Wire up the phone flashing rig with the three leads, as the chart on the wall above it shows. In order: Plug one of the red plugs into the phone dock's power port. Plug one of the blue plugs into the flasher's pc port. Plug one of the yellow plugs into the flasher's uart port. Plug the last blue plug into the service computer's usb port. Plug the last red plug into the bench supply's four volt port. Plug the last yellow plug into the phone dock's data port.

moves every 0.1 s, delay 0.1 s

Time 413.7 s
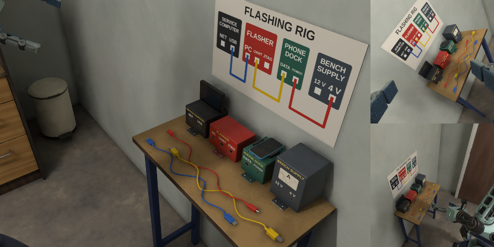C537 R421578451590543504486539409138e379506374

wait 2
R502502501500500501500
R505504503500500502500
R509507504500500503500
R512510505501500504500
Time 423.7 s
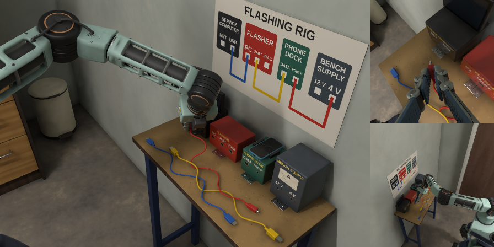C537 R507661460492581558599501512011e430579437

R530501465499526499500e501495498
R529500465499526500500e502497498
R529500465499526500500
R530500465499526500500
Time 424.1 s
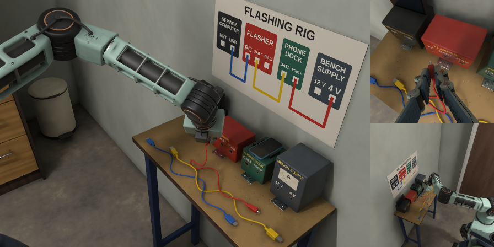C537 R521661442518581555595500468011e431577436

R530500465500526500500
R529501465500526499500
R527504467499525499500e502505500
R526508469499523499500e502510501
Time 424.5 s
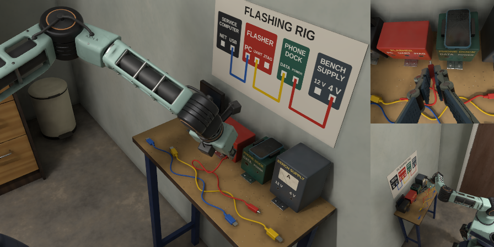C537 R534662427538581545576501435011e433577434

R522520475499519499500
R517530482500514499500
R512525492500508499500
R508515499500504499500
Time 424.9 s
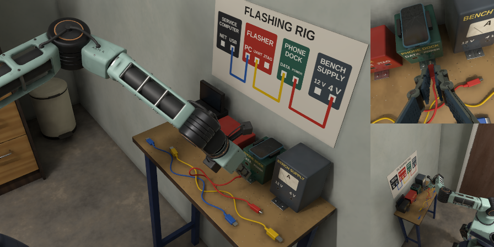C537 R541671419546581536561500421011e436582433

R504506501
R501502501500500500500
hold
hold
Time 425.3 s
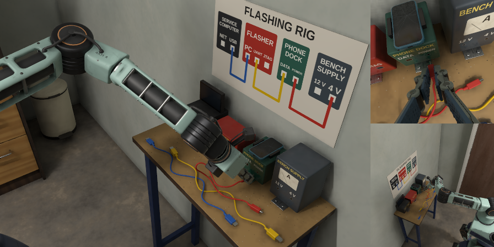C537 R543673419548581535559500419011e437585433

hold
hold
hold
hold
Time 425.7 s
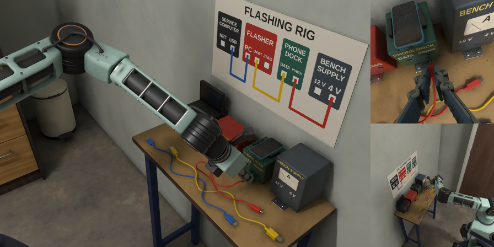C537 R543673419547581535559500419011e437585433

R503499502
R506499504
R507500504
R506500504
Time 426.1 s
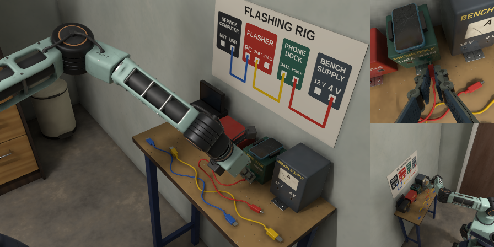C537 R544673420547581535559500419011e437585432

R505499504
R505499504
R506500504
R508500506
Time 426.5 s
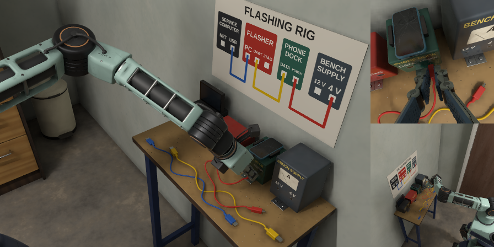C537 R546673421547581535559500419011e438585432

R510500507
R511500508
R508500507
hold
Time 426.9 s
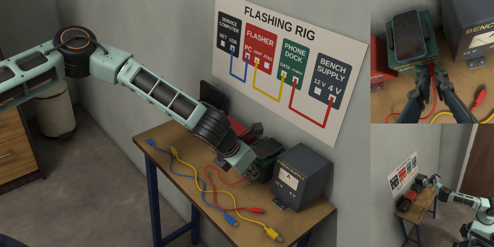C537 R548672422546582534560500420011e440586431

hold
R503500503
R499500500e496503504
R498500499e497502503
hold
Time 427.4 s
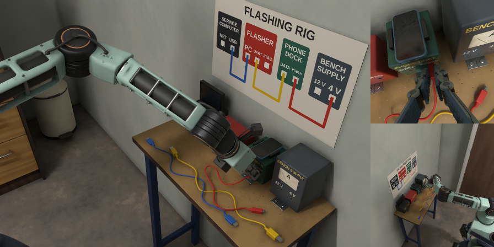C537 R548673422547581535559500419011e439586432

hold
hold
R499500499500500500514
R499500499500500500512
hold
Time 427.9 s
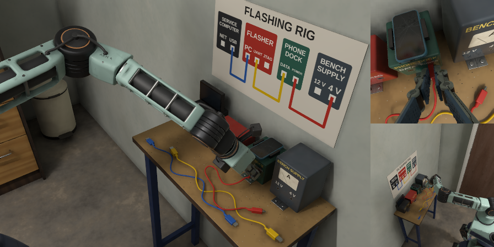C537 R548673422548581535559500419011e439586432

hold
R497495498500501500504
R492487494500502500500
R485479489500508500500
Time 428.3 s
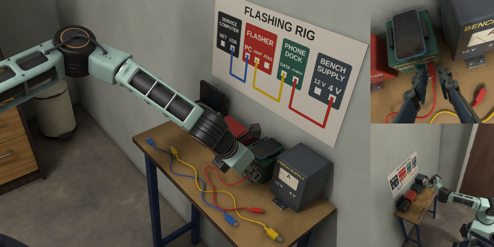C537 R547672422548581534559500419024e438585432

R478475482500516500500
R476478481500522501500e466481519
R481487484499526501500
R488495488499527501500
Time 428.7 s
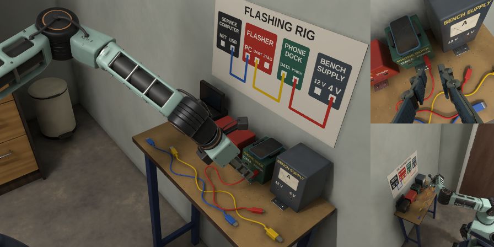C537 R537662414555581521536501407027e424576440

R491499490499527501500
R492500491499527501500
R492501492499528500500e480507511
R492500493500527500500e483515511
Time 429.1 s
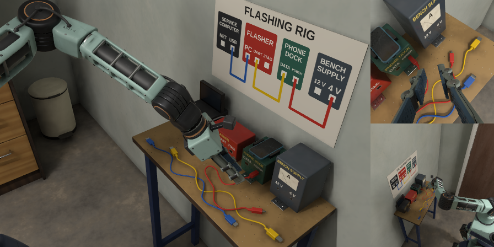C537 R534661410558582501501500400027e417575443

R492500492500527500500
R492500491499528500500
R492500492499528500500
R491504491500528500500
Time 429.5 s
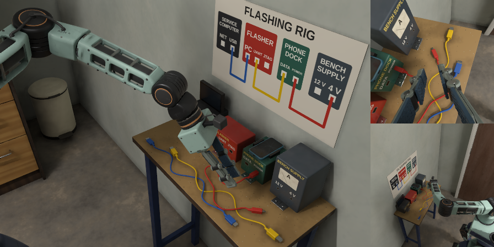C537 R530661407553581477461500408027e411583448

R489510488500528500500
R488515488500524500500
R489518489500518500500
R492514492500512500500
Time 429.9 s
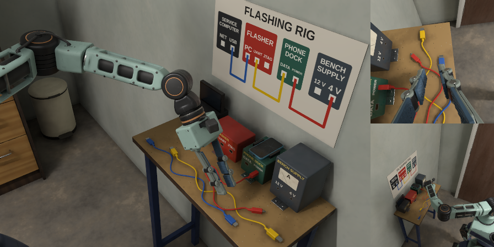C537 R525665403541581458429500430027e411596449

hold
hold
R500500501
hold
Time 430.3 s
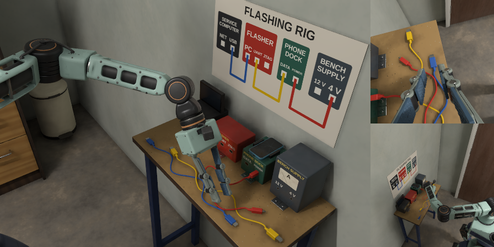C537 R523668401536581454422500438027e412600448

hold
R504506494501501500500
R509513488501503500500
R512522484
R511526485500502500500
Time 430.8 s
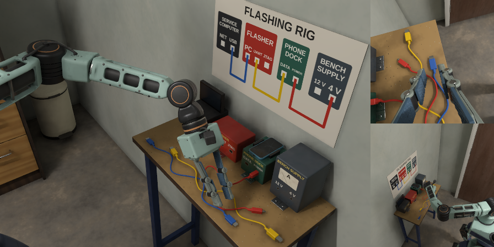C537 R526672398535582454420500440027e417602446

R507522489
R503513495
R500505499
R500502500
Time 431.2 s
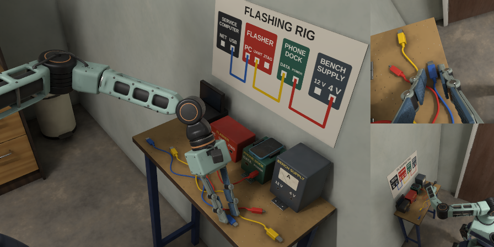C537 R528680394534582453419500441027e420606444

hold
R500502500500500500490
R500502500500500500490
R500502500500500500490
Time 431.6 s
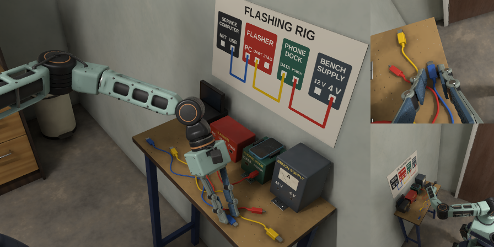C537 R528680394534582453419500441022e420606444

R500501500501500500483
hold
hold
hold
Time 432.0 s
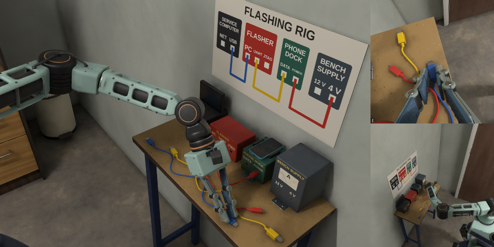C537 R528680394534582454419500441015e420606444

hold
hold
hold
R500489503500498500500e497497502
R499475506500496500500
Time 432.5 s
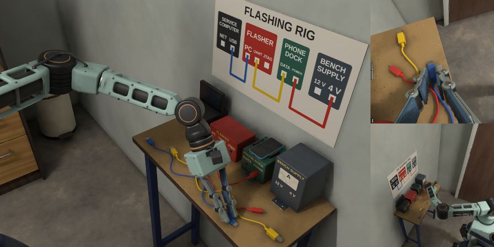C537 R528680394534582454420500441015e420606444

R497458514499490500500
R494452522499485501500
R492465531499480501500
R491482536499475500500
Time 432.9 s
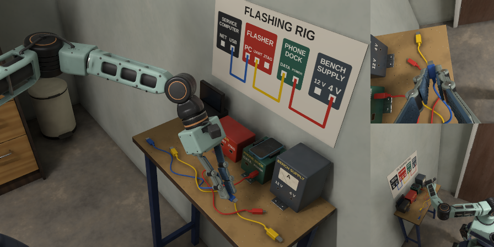C537 R527662401542582461432500427015e414595448

R491495538500473500500
R490499539500472500500e477472503
R490500540500472500500e482472500
R489500540500472500500e487470497
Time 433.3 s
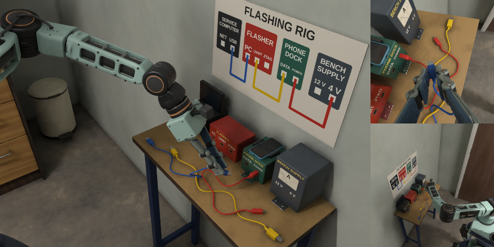C537 R523660418554581480466499406015e402583450

R489500541500471501500e492470495
R489500540500472501500e496476495
R490500540501472501500e498483496
R490500540501471500500e500490497
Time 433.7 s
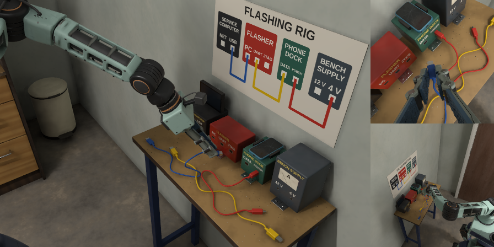C537 R518660438557582507513499401015e398570449

R489502539500471500500e502496498
R490507537500473500500e505501499
R492520532501477501500e511512501
R494531525501481501500
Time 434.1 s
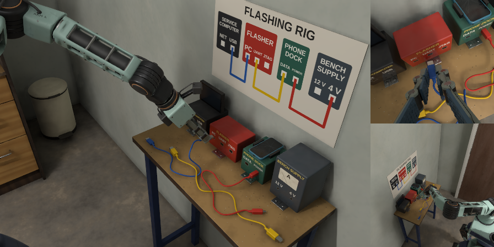C537 R514662452551582526547499412015e399569448

R499528517501488501500
R502517510501494500500
R502507505500498500500
hold
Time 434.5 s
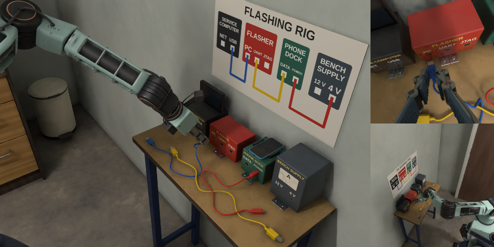C537 R514672459546582535560500420015e404576449

hold
R500500499
hold
R503500501
R506500503
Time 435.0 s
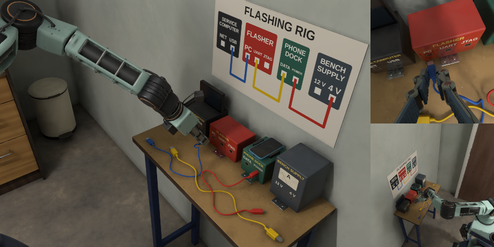C537 R514672459546582534560500420015e404577449

R507500504
R506500504
R505500503
R505500503
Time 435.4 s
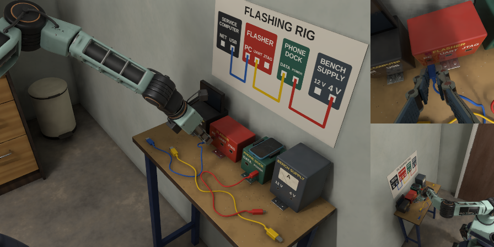C537 R517672461546582534560500420015e406577448

R506500504
R508500506
R510500507
R511500507
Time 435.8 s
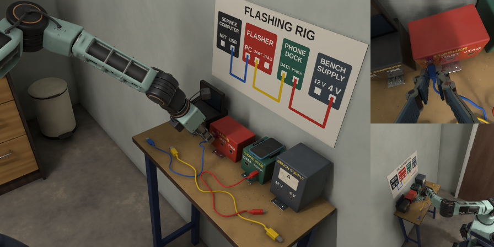C537 R519672462545583534560500420015e408577448

R508500505501500499500
R508500505
hold
hold
R503500502
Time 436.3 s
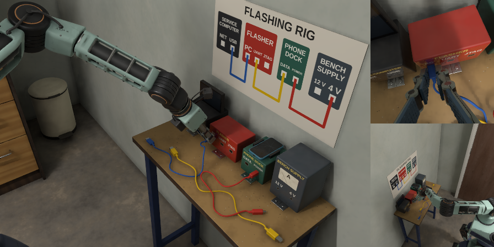C537 R519672462544583534560500420015e409578447

R499500499e493503503
R499500498e496503502
hold
hold
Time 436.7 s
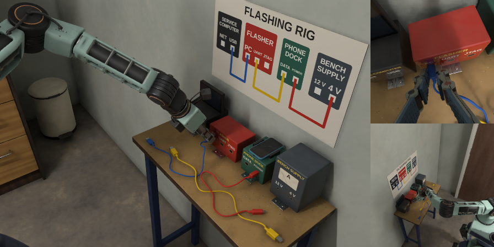C537 R519672462546582535560500420015e408578448

R499499499500500500514
R499499498500500500512
hold
hold
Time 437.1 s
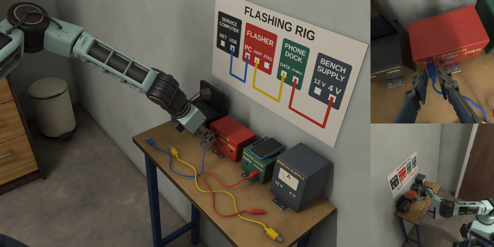C537 R519672462546582535560500420027e408578448

R497496499500499500500
R492488495500497500500
R486480489500492500500
R480476483499484500500
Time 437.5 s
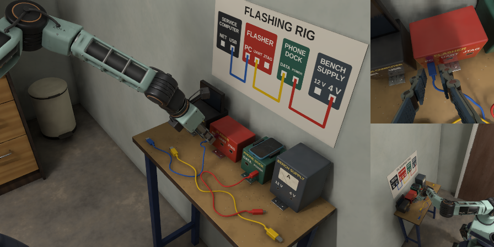C537 R517670461545582536562500421027e407576448

R480479483499477500500
R485488488500474500500e518493492
R492496492500473501500
R494500495500472501500
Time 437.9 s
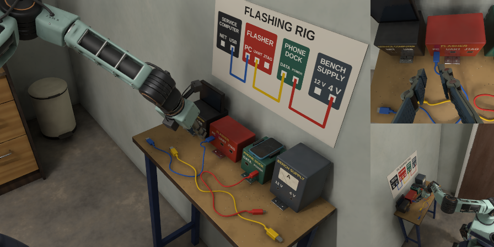C537 R509661454533582547582499443027e409569445

R495500495500472501500
R495500496500472501500
R495500496500472501500
R495500496500472500500e527513488
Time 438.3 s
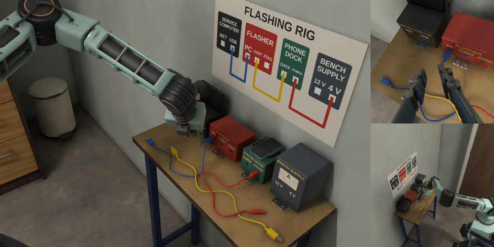C537 R507661452511582555598500481027e422571440

R495500496500473500500
R495500496500473501500
R494503494501473501500
R491510491501473500500
